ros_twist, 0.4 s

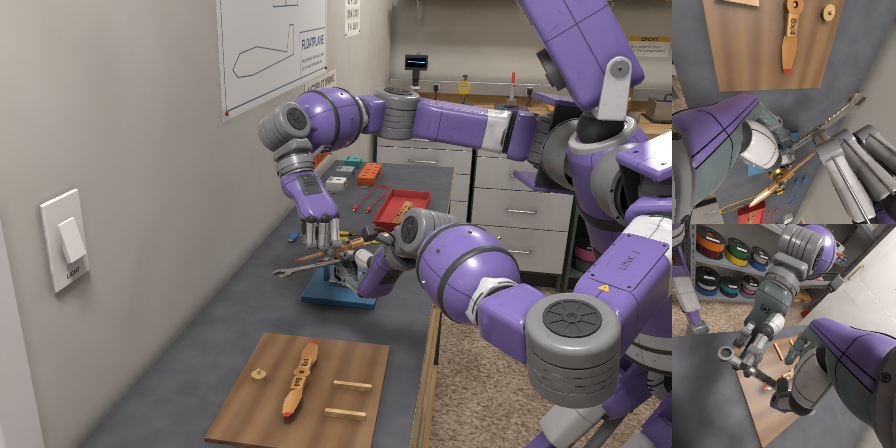R 535 -38 174, 1 -3 -100, -39 92 -3, 12, tips 17 28 106, 17 66 108, 7 44 74, -10 40 66. L 488 -60 149, 41 -91 -5, -7 -8 99, 0, tips 16 -40 124, 24 -54 125, 6 -52 124, -10 -38 58. Base. Camera 623 916 583, -11 -93 -35, -99 12 1

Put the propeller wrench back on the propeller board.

right_twist: {linear: {x: 0.003, y: -0.009, z: -0.043}, angular: {x: -0.01, y: -0.02, z: -0.02}}
right_gripper: {position: 0.012}
right_thumb: {thumb_x: 0.000, thumb_y: 0.000, thumb_z: 0.000}
right_index: {index_x: 0.000, index_y: 0.000, index_z: 0.000}
right_middle: {middle_x: 0.000, middle_y: 0.000, middle_z: 0.000}
right_ring: {ring_x: 0.000, ring_y: 0.000, ring_z: 0.000}
left_twist: {linear: {x: 0.000, y: 0.000, z: 0.000}, angular: {x: 0.00, y: 0.00, z: 0.00}}
left_gripper: {position: 0.000}
left_thumb: {thumb_x: 0.000, thumb_y: 0.000, thumb_z: 0.000}
left_index: {index_x: 0.000, index_y: 0.000, index_z: 0.000}
left_middle: {middle_x: 0.000, middle_y: 0.000, middle_z: 0.000}
left_ring: {ring_x: 0.000, ring_y: 0.000, ring_z: 0.000}
cmd_vel: {linear: {x: 0.000, y: 0.000}, angular: {z: 0.000}}
